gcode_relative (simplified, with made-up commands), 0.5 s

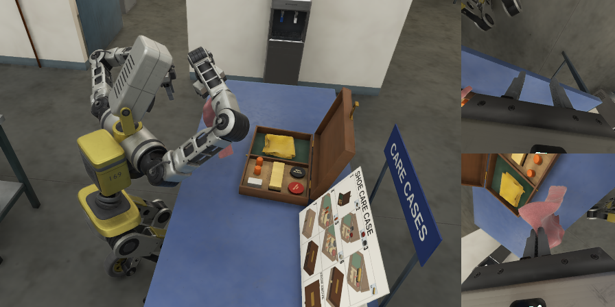R 366 -98 308, 38 -1 -92, -92 0 -38, 3. L 363 247 163, 16 -11 -98, 56 83 0, 50. Base. Camera -320 -982 1037, 49 57 -66, 78 -63 3

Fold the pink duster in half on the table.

T1 G91 G1 X-0.3 Y-0.7 Z0.0 A0.0 B0.0 C0.0 S0.0
T2 G91 G1 X0.7 Y-0.9 Z-0.1
M100 (base) 0.0 0.0 1.0
